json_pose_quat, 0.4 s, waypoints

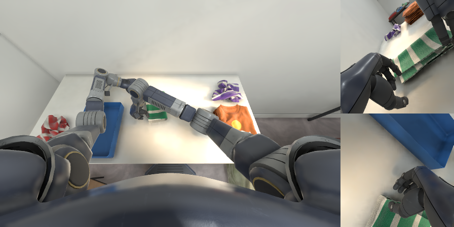R 398 154 60, 2 -40 -92, -2 92 -40, 28, tips 15 25 125, 21 69 125, 4 68 125, -12 69 122, -28 71 109. L 571 206 53, 3 -34 -94, -6 94 -34, 31, tips 13 -7 124, 21 -69 126, 5 -37 105, -9 -31 90, -19 -34 83. Base. Head 0 62. Camera 99 2 666, 47 0 -88, 0 -100 0
{"right": {"position": [0.398, 0.154, 0.060], "rotation": [0.005, -0.013, 0.979, -0.203], "gripper": 0.028, "thumb": [0.015, 0.025, 0.125], "index": [0.021, 0.069, 0.125], "middle": [0.004, 0.068, 0.125], "ring": [-0.012, 0.069, 0.122], "little": [-0.028, 0.071, 0.109]}, "left": {"position": [0.571, 0.206, 0.053], "rotation": [0.009, -0.033, 0.984, -0.172], "gripper": 0.031, "thumb": [0.013, -0.007, 0.124], "index": [0.021, -0.069, 0.126], "middle": [0.005, -0.037, 0.105], "ring": [-0.009, -0.031, 0.090], "little": [-0.019, -0.034, 0.083]}, "base": [0.000, 0.000, 0.000], "head": [-0.001, 1.081]}

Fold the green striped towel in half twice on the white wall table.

{"right": {"position": [0.383, 0.138, 0.112], "rotation": [-0.007, 0.055, 0.987, -0.153], "thumb": [0.015, 0.024, 0.124], "middle": [0.004, 0.069, 0.125], "ring": [-0.012, 0.068, 0.122]}, "left": {"position": [0.571, 0.205, 0.053], "gripper": 0.032, "index": [0.021, -0.070, 0.126], "little": [-0.018, -0.034, 0.084]}}
